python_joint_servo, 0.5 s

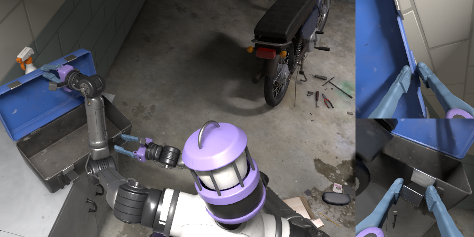R joints 58 -23 -88 63 -147 12 25, 378 407 94, 16 96 -21, 99 -17 0, 42. L joints 39 31 24 106 -34 -83 -73, 444 706 332, 27 94 -21, 13 18 98, 10. Torso joints 272. Camera -368 133 1242, 63 6 -77, 22 -97 10
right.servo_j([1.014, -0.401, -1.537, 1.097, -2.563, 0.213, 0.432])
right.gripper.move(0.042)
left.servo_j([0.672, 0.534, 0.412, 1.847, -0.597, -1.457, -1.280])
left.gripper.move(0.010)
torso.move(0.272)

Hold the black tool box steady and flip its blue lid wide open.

right.servo_j([1.030, -0.398, -1.550, 1.099, -2.543, 0.204, 0.434])
right.gripper.move(0.069)
left.servo_j([0.671, 0.531, 0.415, 1.849, -0.597, -1.454, -1.275])
left.gripper.move(0.030)
